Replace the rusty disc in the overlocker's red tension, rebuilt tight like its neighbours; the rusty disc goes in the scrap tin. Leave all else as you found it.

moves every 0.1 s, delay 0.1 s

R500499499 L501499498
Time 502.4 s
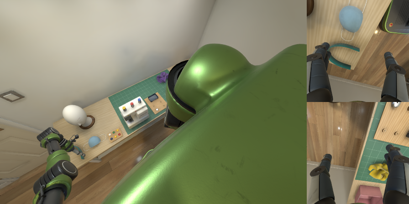C558 R559714382500600500422500563126t500425646i512574647m488574647e528651309 L352714278500600500578500437126t500575645i512426647m488426647e401627238

R500496499 L501496498e498495501
R500490499e500490501 L501490498e498488501
R500483498e500483500 L500483499e498481502
R500480498e500480500 L500480499e498477502
R501483498e500483500 L501483498e498481502
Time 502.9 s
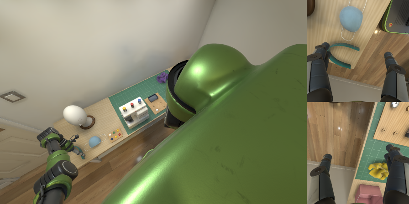C558 R559714382500600500422500563126t500425646i512574647m488574647e528651309 L352714278500600500578500437126t500575645i512426647m488426647e401627238

L501490498
hold
R500499499
hold
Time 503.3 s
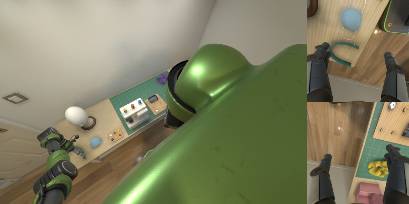C558 R560714382500600500422500563126t500425646i512574647m488574647e528651309 L352714278500600500578500437126t500575645i512426647m488426647e401627238

hold
hold
R499496509507502499500t500503500i500497500m500497500 L498499508505504502500t500497500i500504500m500504500
R498493521514506499500t500511500i500489500m500489500 L495499520510509504500t500488500i500512500m500512500
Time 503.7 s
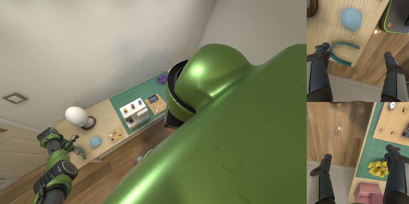C558 R560714383500600501422499563126t500426646i512573647m488573647e528651309 L352714278500600501577501436126t500575646i512427647m488427647e402627238

R492485535522512498500t500512500i500488500m500488500 L496497537516520505500t500488500i500512500m500512500
R485476543528519499500t500511499i500489499m500489499 L502493551521530504500t500489500i500511500m500511500
R474461546532528502500t500510499i500490499m500490499 L513487560523541502500t500489500i500511500m500511500
R465448544534535505500t500511500i500489500m500489500 L523482563524548500500t500489500i500511500m500511500
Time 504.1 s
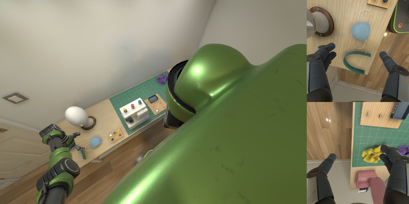C558 R555707398505595530436480574102t500440645i512558647m488558647e527651308 L352712295500597523554520418102t500560646i512441647m488441647e404627241

R456439539533540509500t500512500i500488500m500488500 L531478560523552499500t500489500i500511500m500511500
R450437532531542512500t500513500i500487500m500487500 L536476555521555500500t500489500i500511500m500511500
R444441522527544515500t500512500i500488500m500488500 L539476548519556501500t500489500i500511500m500511500
R440448513524544518500t500512500i500488500m500488500 L540476543517557502500t500489500i500511500m500511500
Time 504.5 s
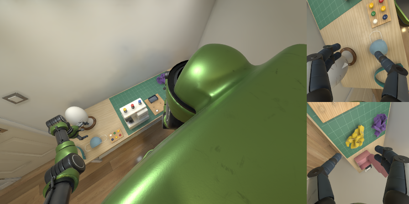C558 R539686411517579558480445581073t500454645i512544646m488544646e523651308 L364705315521589540496542409075t500547646i512455647m488455647e409627246

R435460502519543521500t500512500i500488500m500488500 L540477537515558504500t500489500i500512500m500512500
R432473492515542523500t500512500i500488500m500488500 L539477532514559505500t500489500i500512500m500512500
R428487481510540525500t500512500i500488500m500488500 L538478526512559507500t500488500i500512500m500512500
R426498472506538526500t500512500i500488500m500488500 L535479522510559508500t500497499i500502499m500502499
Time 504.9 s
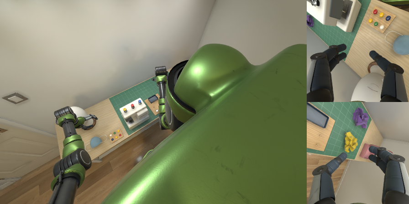C558 R513675409530574561540433562042t500470646i512529647m488529647e519652307 L380696328545585529434553447046t500532646i512469647m488469647e415627250

R425507464501535526500t500504499i500497499m500497499 L531480518508559510500t500489497i500508498m500508498
R426514457497533526500t500511497i500491498m500491498 L526481516507559512500t500497499i500502499m500502499
R427518451493530525500t500502500i500499500m500499500 L521482515505559515500t500489498i500509499m500509499
R428520446490527524500t500510498i500492499m500492499 L517482515504557517500t500500501i500501501m500501501
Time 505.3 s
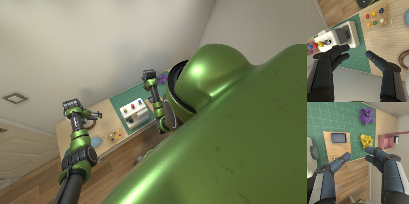C558 R487680395528584546578452541028t500478644i512523646m488523646e516653301 L388690334543590503410543508033t500525644i512475646m488475646e421627254

R430519440487524523500t500499501i500500501m500500501 L511482514503553517500t500495500i500504500m500504500
R433516436485522522500t500505499i500496499m500496499 L507484513502546516500t500503502i500499501m500499501
R436511432482519520500t500496502i500502501m500502501 L503487510501535513500
R440506430481517519500 L501490507500523510500t500503501
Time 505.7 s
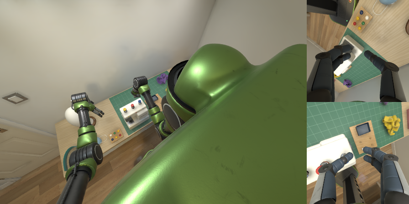C558 R464685373515596524595479524024t500480645i512521646m488521646e516654294 L390685339524596487420527554034t500526646i512475646m488475646e426627257

R447499433480514516500i500502501m500502501 L501494503500512506500i500499500m500499500
R456495438482512513500
R468493452485508510500t500499500
R479494467490506507500
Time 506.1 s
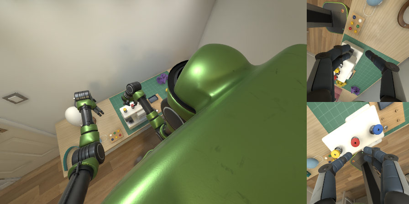C558 R450684355503600506599496514028t500477646i512522647m488522647e517655290 L390684339519597485423524560036t500527646i512474646m488474646e427627258

R489496482494503504500
R496498492
hold
hold
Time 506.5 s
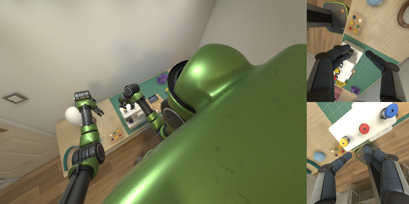C558 R447683350500600500599500512028t500477646i512522647m488522647e517655289 L390684339519597485423524559036t500527646i512474646m488474646e427627257

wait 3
R501499497 L500498497
L500498496
hold
hold
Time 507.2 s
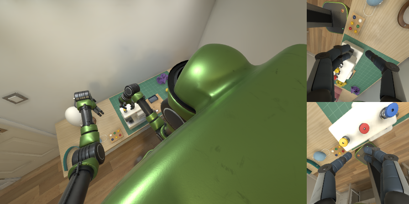C558 R447683350500600500599500512028t500477646i512522647m488522647e517655289 L390684339519597485423524559036t500527646i512474646m488474646e427628257

hold
hold
B499497502
L501499499 B496490505
B492482508
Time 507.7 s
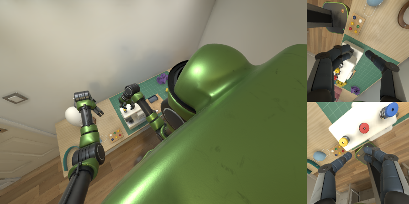C558 R447683350500600500599500512028t500477646i512522647m488522647e519655289 L390684339519597485423524559036t500527646i512474646m488474646e429628258

R503499500 B489475512
B486468515
B483461519
B481455522
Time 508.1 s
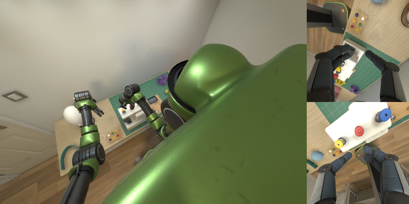C558 R448683350500600500599500512028t500477646i512522647m488522647e520655290 L391684339519597485423524559036t500527646i512474646m488474646e431628258

B479450524
B477445526
B476442528
B475439529
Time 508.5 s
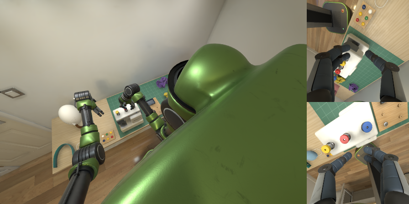C558 R447683350500600500599500512028t500477646i512522647m488522647e520655291 L390684339519597485423524559036t500527646i512474646m488474646e431628258

B474437530
B474436531
B474436531
B474437530
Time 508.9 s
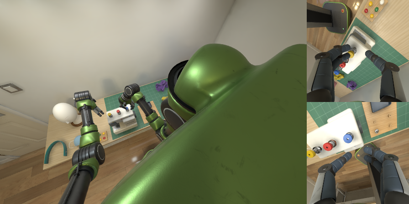C558 R447683350500600500599500512028t500477646i512522647m488522647e517655289 L390684339519597485423524559036t500527646i512474646m488474646e427628257

B475439529
B476442528
B477445526
B479450524
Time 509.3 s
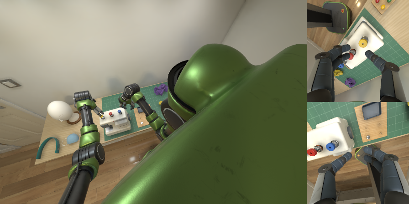C558 R446683350500600500599500512028t500477646i512522647m488522647e519655290 L390684339519597485423524559036t500527646i512474646m488474646e429628258

B481456522
B484462519
B486468515
B489475512
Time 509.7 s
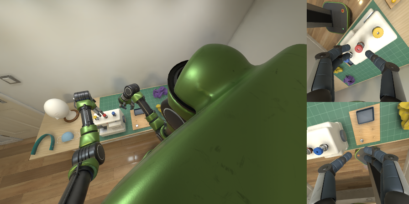C558 R446683350500600500599500512028t500477646i512522647m488522647e517655289 L389684339519597485423524559036t500527646i512474646m488474646e427628257

B492482509
B496490505
hold
hold
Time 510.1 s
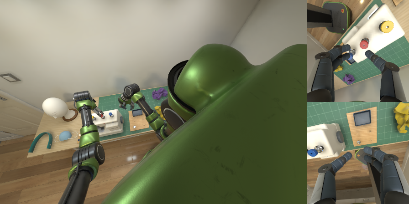C558 R446683350500600500599500512028t500477646i512522647m488522647e516655288 L389684338519597485423524559036t500527646i512474646m488474646e426628256

L496507498t500499500i500501500m500501500
L495514500500499500500
L496521501
L497525501
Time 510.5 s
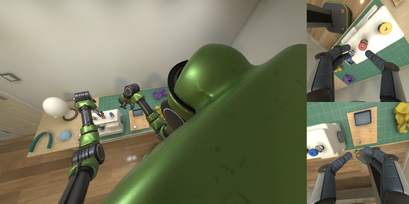C558 R447683350500600500599500512028t500477646i512522647m488522647e518655289 L389688340519597485423524559034t500526646i512475646m488475646e427627258

L498525499
L499521499
L499513498
L499507498
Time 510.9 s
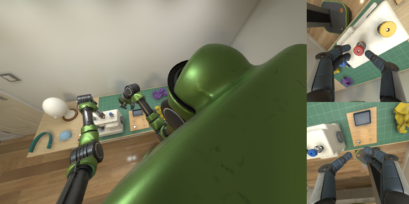C558 R447683350500600500599500512028t500477646i512522647m488522647e517655289 L388696339519597485423524559034t500526646i512475646m488475646e426625259

hold
hold
hold
hold
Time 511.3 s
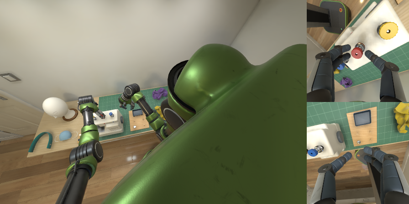C558 R447683350500600500599500512028t500477646i512522647m488522647e517655289 L388697340519597485423524559034t500526646i512475646m488475646e426625259

hold
hold
L501499499
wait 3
L500500498t500495500i500504500m500504500
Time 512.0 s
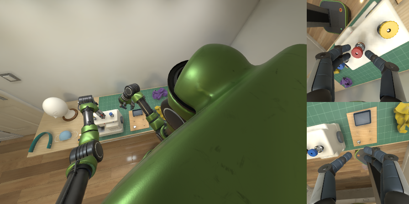C558 R447683350500600500599500512028t500477646i512522647m488522647e517655289 L388697340519597485423524559034t500526646i512475646m488475646e426625259

L500500498501499500500i500510500m500510500
Lt500494500i500506500m500506500
Lt500494500i500505500m500505500
L500499498500499500500t500499500i500501500m500500499
L500499498500495500500t500493497i500506498m500505498
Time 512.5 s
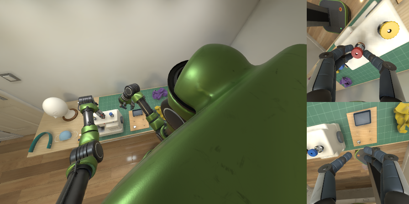C558 R447683350500600500599500512028t500477646i512522647m488522647e517655289 L388697340519597486422524558022t500520646i512481647m488482646e426626259

L500499497500476499500t500487494i500511496m500510496
L500499496500455499500t500484493i500513495m500512496
L499498496500439499500
L500498495499433500500t500483493i500513495m500512496
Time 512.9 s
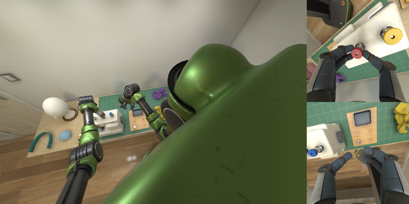C558 R447683350500600500599500512028t500477646i512522647m488522647e517655289 L388697339524597493408525530018t500518645i512483646m488484645e426625259

L500498495499431500500t500481492i500515494m500514495
L501498495499431500500t500480491i500516494m500515494
L502498496499431500500
L502498496499431500500
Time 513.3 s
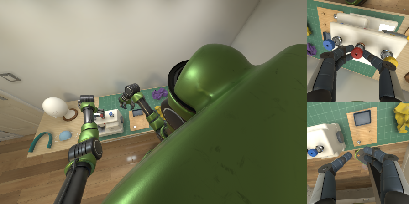C558 R447683350500600500599500512028t500477646i512522647m488522647e518655289 L388697339522597512415525454017t500518644i512483646m488484646e425622262

L503497496499431500500
L503497497499431500500
L503497498499431499500
L503497498500431499500
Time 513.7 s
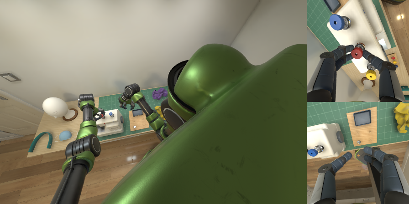C558 R447683350500600500599500512028t500477646i512522647m488522647e518655289 L389697339504597524485524404017t500518644i512483646m488484645e424618265

L503497499500431499500
L503498499500431499500
L503497500500431499500
L503497501500430499500
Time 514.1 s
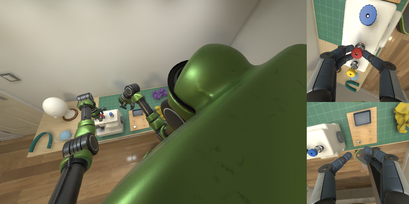C558 R447683350500600500599500512028t500477646i512522647m488522647e517655289 L389697339487597521552524418017t500518644i512483646m488484645e422617265

L502497501500430499500
L502498501500431499500
L501498501500431500500
L500498501500431500500
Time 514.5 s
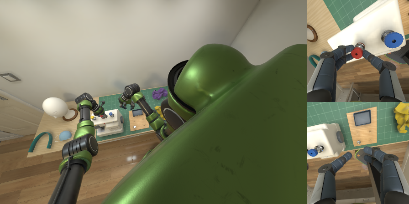C558 R447683350500600500599500512028t500477646i512522647m488522647e517655289 L389697339476597504595524482017t500518644i512483646m488484645e422619263

L500498501500430500500
L499498501501430500500t500482492i500515494m500513495
L499498501501431500500t500480491i500516493m500515494
L498498500501431500500
